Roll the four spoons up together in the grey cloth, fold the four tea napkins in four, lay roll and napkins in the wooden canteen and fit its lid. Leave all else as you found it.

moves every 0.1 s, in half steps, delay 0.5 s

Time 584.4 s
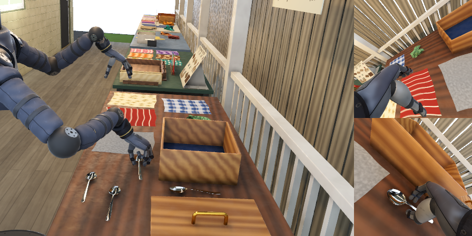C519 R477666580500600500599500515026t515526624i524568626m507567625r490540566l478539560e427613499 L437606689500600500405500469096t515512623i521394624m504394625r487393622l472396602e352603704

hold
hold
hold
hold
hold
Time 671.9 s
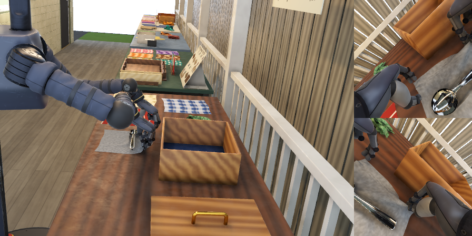C519 R480661615500600500599500514000t514540625i524547625m507550626r490543556l478542551e463600532 L479661666501600499401501515037t515480624i524429625m506429625r490460566l479461560e379625693

L500514500
L500514500
L499512498
L499512498
L500510500
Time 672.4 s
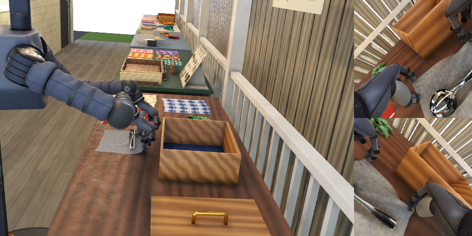C519 R480661615500600500599500514000t514540625i524547625m507550626r490543556l478542551e463600532 L480663666501600499401501517036t515479624i524428626m506427625r490460566l478461560e379625693

hold
hold
L500500500
L500502500
L500504500
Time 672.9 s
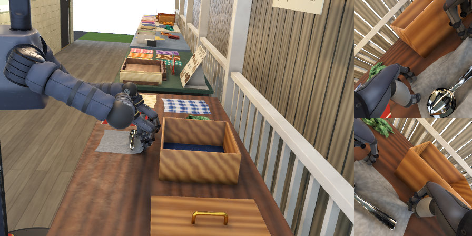C519 R480661615500600500599500514000t514540625i524547625m507550626r490543556l478542551e463600532 L480667665501600499401501517037t515479624i524428626m506427625r490460566l478461560e379626692

L500506500
L500506500
L500508500
hold
hold
L497506500t500499500
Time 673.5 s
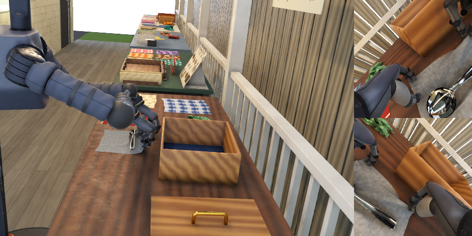C519 R480661615500600500599500514000t514540625i524547625m507550626r490543556l478542551e463600532 L480667666501600499401502517037t515479624i524428626m506427625r490460566l478461560e379627692

hold
hold
L500506500
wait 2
Lt500497500i500503500m500503500
L498506501t500495500i500506500m500505500
Lm500505500
L496506501t500495500i500506500m500505500
Lt500495500i500506500m500505500
L496506501i500506500m500505500
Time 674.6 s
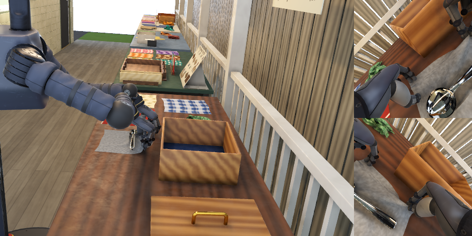C519 R480661615500600500599500514000t514540625i524547625m507550626r490543556l478542551e463600532 L480667665501600499401501517037t515479624i524428626m506427625r490460566l478461560e379627692

R500500500 Lt501495500i500506500m500505500
L497508502t501495500i500506500m500505500
L496508501t501494500i500506500m500505500
L496508501t500494500i500507500m500505500
Lt500494500i500507500m500505500
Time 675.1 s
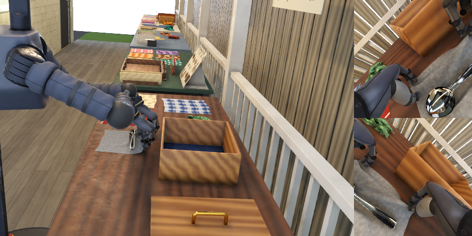C519 R480661615500600500599500514000t514540625i524547625m507550626r490543556l478542551e463600532 L479667666501600499401501517024t514475625i524436626m506435625r490460566l478461560e378627692

L496508501t500493500i500507499m500505500
L496510501t500493499i500507498m500505500
Lt500492499m500505499
Lt500492499m500505500
Lm500505500
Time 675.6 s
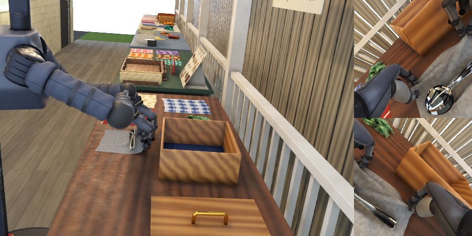C519 R479661615500600500599500514000t514540625i524547625m507550626r490543556l478542551e463600532 L478667666501600499401502517011t515470625i524445626m506442625r490460566l478461560e378627692

Lt500493499m500505500
Lt502485495i498505499m499506497r500500499l501500499
Lt504468486i495513495m498513492r500500497l501500497
R501500502 Lt507455474i492520490m497520486
Lt507455473i492521489m497521486r500500497
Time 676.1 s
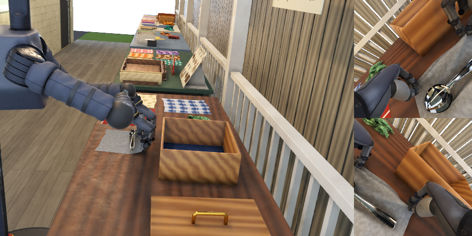C519 R479661615500600500599500514000t514540625i524547625m507550626r490543556l478542551e463600532 L478667666501600499401502517000t514464625i524452625m506449625r490460566l478461560e377627692

Lr500500497l501500498
Lt507455473l501499498
Lr500500497l501499498
L498504501m497521486r500500497l500500498
L497498502501502502500l500500498
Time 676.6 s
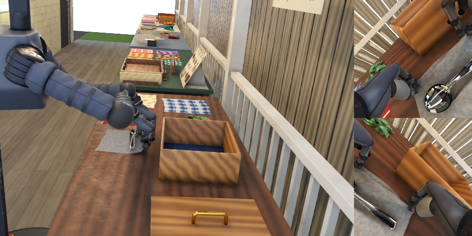C519 R479661615500600500599500514000t514540625i524547625m507550626r490543556l478542551e463600532 L478667666502600499401502517000t514462625i524453625m507451626r490460563l479461557e377627692

L498490504t507455473r500499497l500500498
L498484501l500499498
L500482500
L500484500501500502500r500499499l500499499
L500484500l500499499
L500486500r499499499
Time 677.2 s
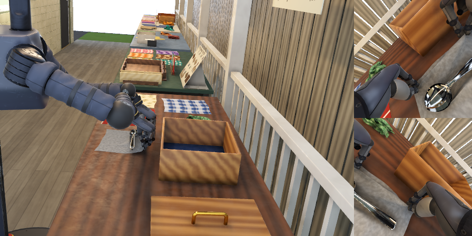C519 R480661615500600500599500514000t514540625i524547625m507550626r490543556l478542551e463600532 L478667666501600499402501517000t514461625i524453624m506451626r490460559l479460554e377627693

L500490503r499499499
hold
Lr500498499
hold
hold
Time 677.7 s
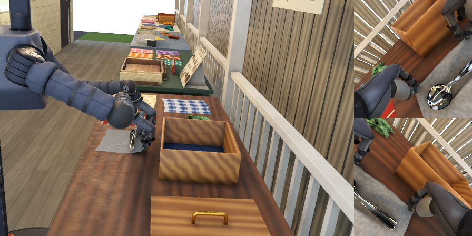C519 R480661615500600500599500514000t514540625i524547625m507550626r490543556l478542551e463600532 L477663666500600500402500518000t514461625i524453625m506451626r490459557l478459551e378625694

R494496499500498500500 L494496499
R490490500 L492490499
R489488498 L490486500
R487488499 L488486501
R487488499 L487488499
R487490499 L487488499
R484492499 L486490500
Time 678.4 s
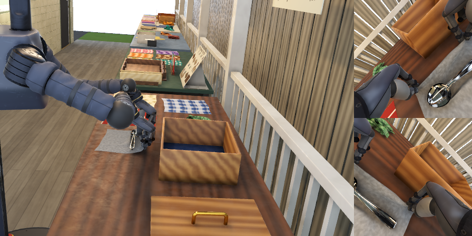C519 R479661615500600500599500514000t514540625i524547625m507550626r490543556l478542551e463600532 L477661666500600500402500518000t514461625i524453625m506451626r490457556l478458551e378625694

R483494500e504494502 L484490499
R482496498 L483494500501500502500
R482496498 L483496500
R482498498 L483496500
R483500500 L483498500
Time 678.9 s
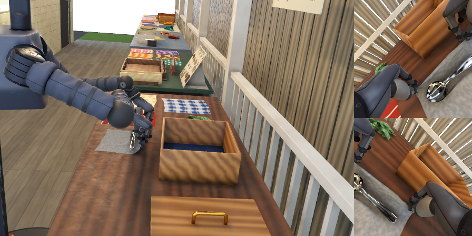C519 R476658615500600500599500515000t514540625i524547625m507550626r490543556l478542551e463600532 L474658666500600500402500517000t514461625i524453625m506451626r490457556l478458551e375624696

R483502500 L483498500
R482502498 L483500500
R482500498 L483500500
R484500499 L482500498
R484502499 L482500498
